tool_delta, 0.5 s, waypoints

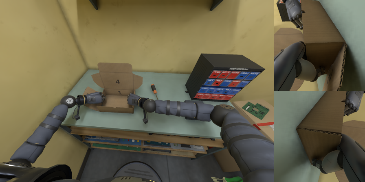R -22 541 438, 6 62 78, -100 0 8, 6, tips 19 35 124, 21 56 124, 4 56 124, -13 59 121, -28 57 110. L -259 536 444, 9 66 75, -99 10 4, 0, tips 15 -37 124, 17 -49 125, 6 -45 63, -10 -43 56, -22 -41 51. Base. Head 7 46. Camera 573, 0 72 70, 100 0 0

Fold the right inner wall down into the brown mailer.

R513498508498487498494t498516494i500497499m500498499r500501499l500500500 L504501506500501500500t505484494i504518492m500500500r500500500l501500500 B500500500
